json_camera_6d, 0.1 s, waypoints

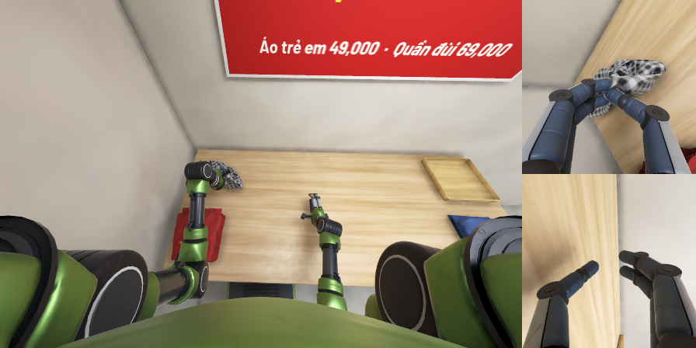R 270 131 922, -4 -64 76, -2 -76 -65, 26, tips 0 -22 146, 12 21 147, -12 21 147. L -190 -5 860, 0 -25 97, 47 85 22, 0, tips 0 4 141, 12 -6 143, -12 -6 143. Base. Head 0 57. Camera 1719, 0 -54 -84
{"right": {"position": [0.270, 0.131, 0.922], "rotation": [-0.999, 0.036, -0.019, -0.015, -0.764, -0.645], "gripper": 0.026, "thumb": [0.000, -0.022, 0.146], "index": [0.012, 0.021, 0.147], "middle": [-0.012, 0.021, 0.147]}, "left": {"position": [-0.190, -0.005, 0.860], "rotation": [0.881, -0.456, -0.122, 0.472, 0.853, 0.223], "gripper": 0.000, "thumb": [0.000, 0.004, 0.141], "index": [0.012, -0.006, 0.143], "middle": [-0.012, -0.006, 0.143]}, "base": [0.000, 0.000, 0.000], "head": [0.000, 1.001]}

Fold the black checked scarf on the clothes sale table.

{"right": {"position": [0.269, 0.131, 0.922], "rotation": [-0.999, 0.037, -0.020, -0.015, -0.769, -0.640], "gripper": 0.027, "thumb": [0.000, -0.022, 0.146], "index": [0.012, 0.023, 0.147], "middle": [-0.012, 0.021, 0.147]}, "left": {"position": [-0.189, -0.006, 0.859], "rotation": [0.883, -0.453, -0.126, 0.470, 0.853, 0.226], "gripper": 0.000, "thumb": [0.000, -0.016, 0.129], "index": [0.012, 0.011, 0.135], "middle": [-0.012, 0.009, 0.136]}, "base": [0.000, 0.000, 0.000], "head": [-0.003, 1.001]}
